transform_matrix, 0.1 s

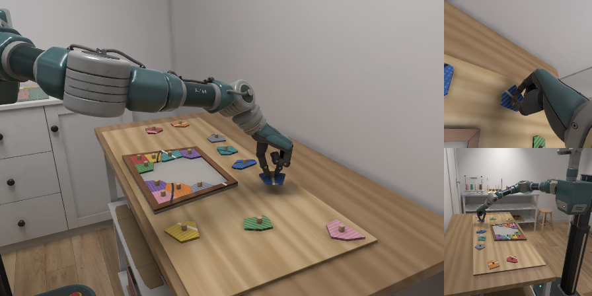R 644 -384 63, 0 0 -100, 96 -29 -1, 2, tips 15 33 124, 16 56 126, 6 43 70, -10 41 62, -22 40 56. Base. Camera 169 -1063 460, 41 83 -38, 90 -44 -1
matrix: 0.286 0.958 -0.004 0.644 0.958 -0.286 0.004 -0.384 0.003 -0.005 -1.000 0.063; gripper: 0.002; thumb: 0.015 0.033 0.124; index: 0.016 0.056 0.126; middle: 0.006 0.043 0.070; ring: -0.010 0.041 0.062; little: -0.022 0.040 0.056
base: 0.000 0.000 0.000

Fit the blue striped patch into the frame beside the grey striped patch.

matrix: 0.081 0.997 -0.006 0.613 0.997 -0.081 0.004 -0.357 0.004 -0.006 -1.000 0.084; gripper: 0.000; thumb: 0.016 0.036 0.123; index: 0.017 0.053 0.124; middle: 0.006 0.043 0.071; little: -0.021 0.040 0.056
